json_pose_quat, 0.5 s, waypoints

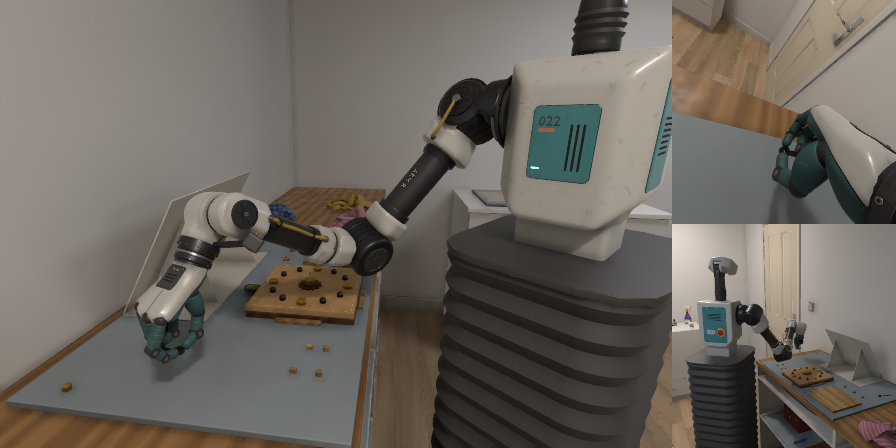R 550 -324 86, 1 0 -100, 93 36 1, 4, tips 17 33 107, 18 59 108, 7 44 66, -10 42 59, -22 41 53. Base. Camera 683 197 434, -63 -73 -28, -76 65 0
{"arm": {"position": [0.550, -0.324, 0.086], "rotation": [0.003, 0.565, 0.825, 0.004], "gripper": 0.004, "thumb": [0.017, 0.033, 0.107], "index": [0.018, 0.059, 0.108], "middle": [0.007, 0.044, 0.066], "ring": [-0.010, 0.042, 0.059], "little": [-0.022, 0.041, 0.053]}, "base": [0.000, 0.000, 0.000]}

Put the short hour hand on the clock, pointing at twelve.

{"arm": {"position": [0.550, -0.322, 0.087], "rotation": [0.003, 0.498, 0.867, 0.009], "gripper": 0.000, "thumb": [0.017, 0.036, 0.105], "index": [0.019, 0.054, 0.106], "middle": [0.006, 0.044, 0.066], "ring": [-0.010, 0.043, 0.058], "little": [-0.021, 0.041, 0.052]}}
